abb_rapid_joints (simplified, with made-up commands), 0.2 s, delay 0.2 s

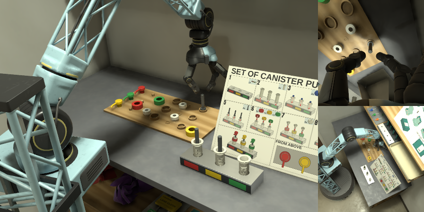R joints 30 36 11 97 -9 48 39, 702 -256 968, -1 -1 -100, 60 -80 0, 26, tips 0 -26 176, 30 125 157, 0 24 178, -30 122 159. Torso joints 504. Camera -602 -660 1637, 80 37 -48, 37 -92 -10
MoveAbsJ [29.6,36.0,11.1,97.1,-9.4,48.4,38.6], v10, fine, tool0;
g_MoveTo 26.5;
Set_thumb [0.0,-26.1,175.7];
Set_index [30.3,124.5,156.7];
Set_middle [0.0,23.7,177.9];
Set_ring [-30.3,122.4,159.1];
Set_torso [503.7];

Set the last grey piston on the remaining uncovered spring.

MoveAbsJ [29.3,36.5,10.9,97.6,-9.5,47.2,38.8], v50, fine, tool0;
g_MoveTo 26.2;
Set_thumb [0.0,-25.8,175.6];
Set_index [30.3,124.6,156.6];
Set_middle [0.0,23.8,177.8];
Set_ring [-30.3,125.8,155.7];
